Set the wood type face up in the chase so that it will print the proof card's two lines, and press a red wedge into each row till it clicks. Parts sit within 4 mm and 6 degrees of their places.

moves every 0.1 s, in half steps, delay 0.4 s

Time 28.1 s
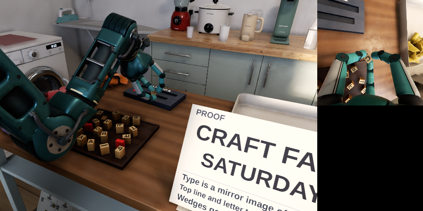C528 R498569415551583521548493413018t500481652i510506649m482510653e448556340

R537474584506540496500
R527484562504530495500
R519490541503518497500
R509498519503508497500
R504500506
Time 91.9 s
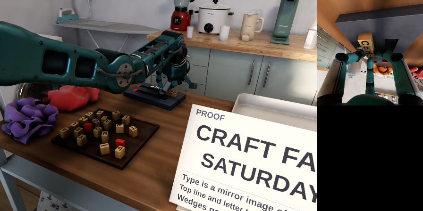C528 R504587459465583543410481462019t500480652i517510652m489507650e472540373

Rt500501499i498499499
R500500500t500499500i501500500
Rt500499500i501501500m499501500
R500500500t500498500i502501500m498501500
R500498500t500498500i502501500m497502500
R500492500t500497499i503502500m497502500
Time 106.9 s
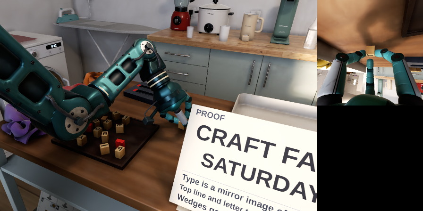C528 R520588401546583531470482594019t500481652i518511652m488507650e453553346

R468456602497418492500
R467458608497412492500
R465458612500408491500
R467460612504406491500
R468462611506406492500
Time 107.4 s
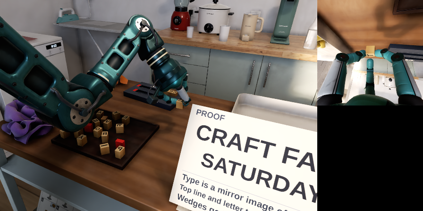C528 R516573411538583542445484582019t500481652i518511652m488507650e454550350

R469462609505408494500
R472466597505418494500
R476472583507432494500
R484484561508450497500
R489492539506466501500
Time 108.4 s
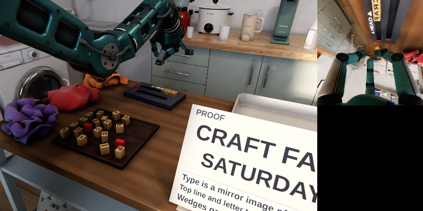C528 R500556460472580553408495460019t500481652i518511652m488507650e466528368

hold
R500506500
R500516500e500514500
R500532500e500532500
R500546500e500544500
R500554500e498546499
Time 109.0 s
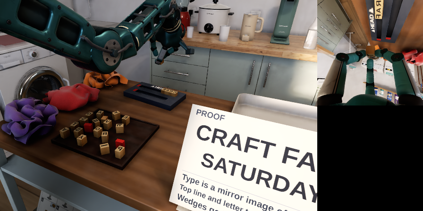C528 R500556461470579553410495458019t500481652i518511652m488507650e467527369

R500550500e498544499
R500546500e500542500
R500540500e500542500
R500540500e500542500
R500542500e500542500
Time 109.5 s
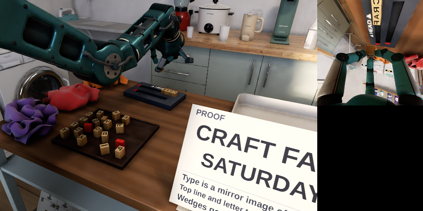C528 R500565461470579553410495458019t500481652i518511652m488507650e467535369

R500540500e500540500
R500528500e501538503
R500512500
hold
hold
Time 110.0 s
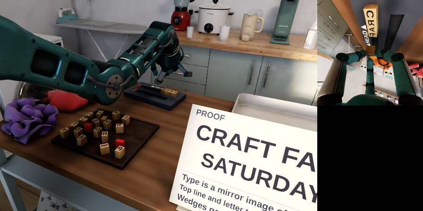C528 R500577461470579553410495458019t500481652i518511652m488507650e467546368

hold
hold
R502510501504508502500
R502518501507516503500
R500524500505514502500
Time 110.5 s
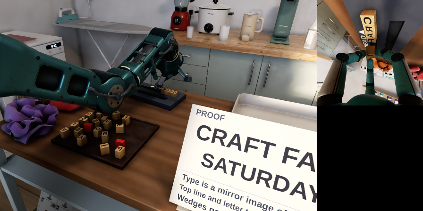C528 R500580461470579554410495458019t500481652i518511652m488507650e467551369

R500524500
R500518500
R501512498
R497506497
R496502494i492497497
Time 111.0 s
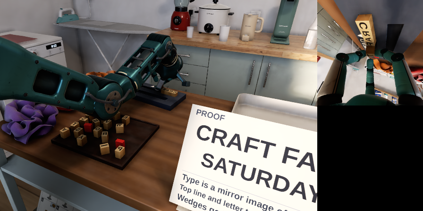C528 R500583461474577558407495465019t500481652i518511652m488507650e465555367

R498502499490500507500i492497497
R505506504482500512500i492497497
R508508506478500514500i493497497
R507508503482500512500i493497497
R506506501488500508500i493497497
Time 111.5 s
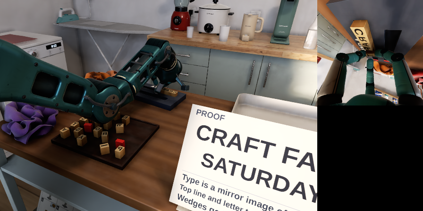C528 R500586461474577558406495465019t500481652i518511652m488507650e464556366

R506506501492500503500i493497497
Ri493498498
Ri493497497
Rt500504498i493497497
Ri492497497
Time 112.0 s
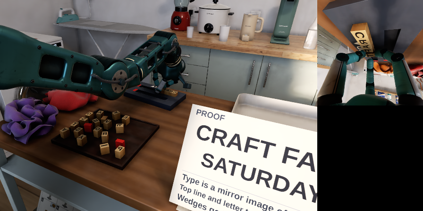C528 R501587461466581547408481467019t500481652i518510652m488507650e469543373

Rt500503499i494498498
R503502499t500501500i498499500
Rt500499500i501500500
Rt500499500m499501500
R502502501t500498500i501501499m498501500
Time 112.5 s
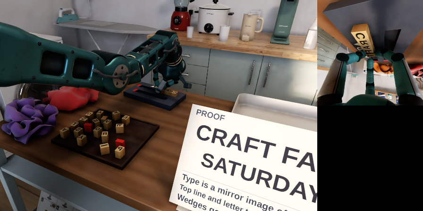C528 R501587461466582546408480467019t500482652i518511652m488507650e470541374

R500500500t500497500i502501500m497502500
R499498502t500497500i503502500m497502500
R497492501t500497499
R497484501t500499500
R500478500t500499500i499500500m497502501
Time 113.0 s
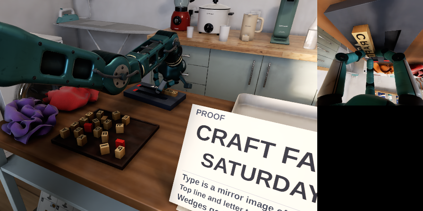C528 R501587461466582545408480467022t500479653i520512652m487507650e470541374

R500474500m496503502
R500476500m495503502
R500480500
Rm498501501
hold
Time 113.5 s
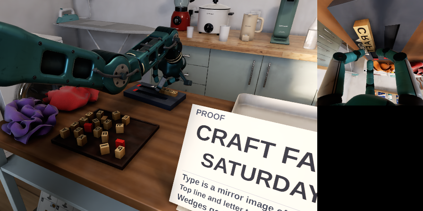C528 R501584461466582546408480467029t500476652i522513652m483510650e470541374

R500500500
Rm499500500
R500500500501502503500t500502500i498499500m502499500
R496496500500512509500t500503499i496497498m504498498
R490494498500526515500t500511496i486492494m514492494
R483492494502544525500t500502499i498499499m502499499
R480492491504560535500t500507497i491495496m509495496
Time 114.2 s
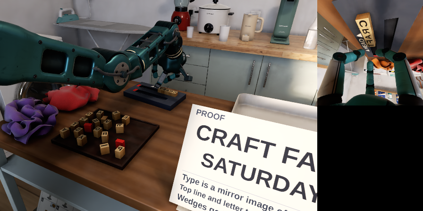C528 R501580461466582545408480467032t500476652i521512652m479512652e470540374

R479492488505576542500t500495503i506503504m494504504
R482492487508586545500
R480496487511590544500
R480496487515590544500
R478498486519590546500
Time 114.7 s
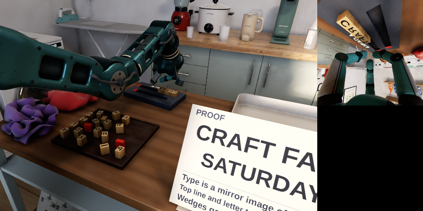C528 R498578461467575557407464495015t500483650i513508649m487507649e467546372

R477498483521588547500
R475498478523588547500
R472498474524586548500
R470500469525584551500
R470498465526582554500
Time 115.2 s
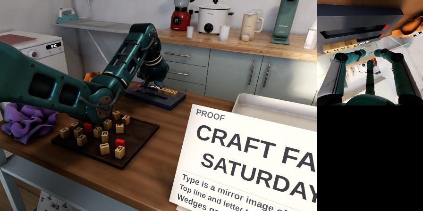C528 R494576458498558581450429550026t500478653i518511653m482511653e459559367

R468500459526580555500
R465500456527578558500
R463500451526576560500
R460500447524574563500
R457502444522574569500
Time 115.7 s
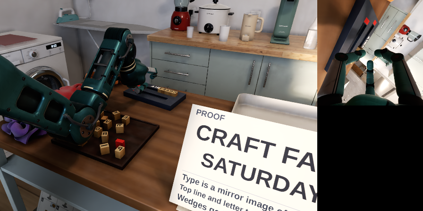C528 R488575451536549580519413545026t500478653i518511653m482511653e449568361

R456504441521572571500
R456504441520570573500
R459506440517570574500
R461504441517568575500
R465502441518568576500
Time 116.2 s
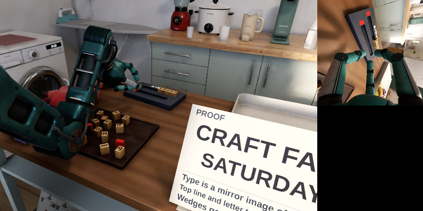C528 R478575436556562555580442485026t500478653i518511653m482511653e444574355

R469500442518568576500
R473500442519566574500
R478504446516560566500
R482508452513552559500
R488508464509540548500
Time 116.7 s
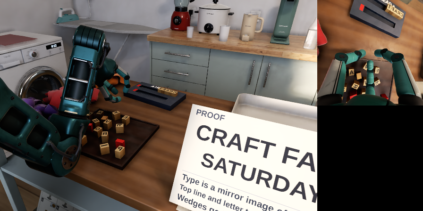C528 R466576420534586538570504429026t500478653i518511653m482511653e443579347

R492510474507528534500
R495510487503516517500
R498510495499506506500
R500506500
R500504500
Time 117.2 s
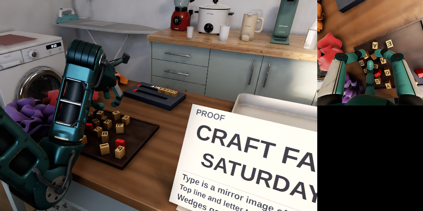C528 R460577408504591541518539410026t500478653i518511653m482511653e442585333

hold
R500502500
hold
hold
R492516512
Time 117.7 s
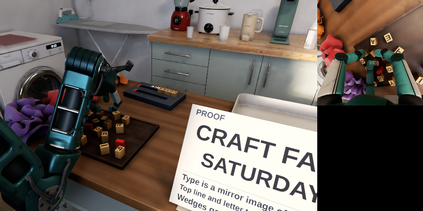C528 R459579406498591542504542409026t500478653i518511653m482511653e440586329

R487530520
R487536518
R493532510
R498528504
R500522500
R501516498
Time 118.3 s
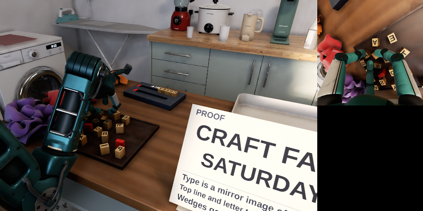C528 R457583408498591542504542409026t500478653i518511653m482511653e439586328

R500510500
R500506500
hold
hold
hold
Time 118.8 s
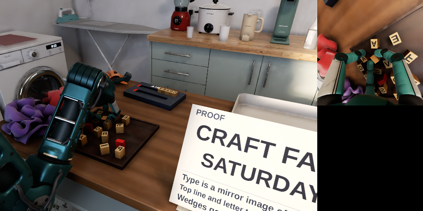C528 R457589409498591542504542409026t500478653i518511653m482511653e436587324

Rt500506500i495497500m505497500
hold
Rt500506500i495497500m505497500
Rt500502499i498499499m502499499
Rt500503498i494497497m506497497
Rt500504498i493496496m507496496
Ri493496496
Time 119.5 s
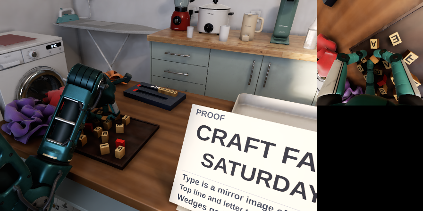C528 R457590409498591542504542409019t500483653i516509653m484509653e436588324

hold
R500494500
R500486500
R500470500
R500456500501498498500
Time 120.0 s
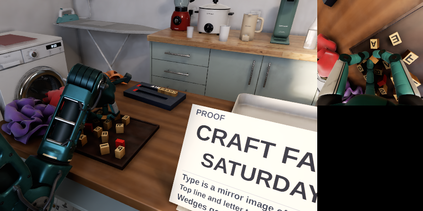C528 R457590409498591542504542409013t500488651i514508653m486508652e436588324

R504448502500492489500
R509450500498484475500
R516466498494468454500
R523484497491452432500
R529494498490442421500
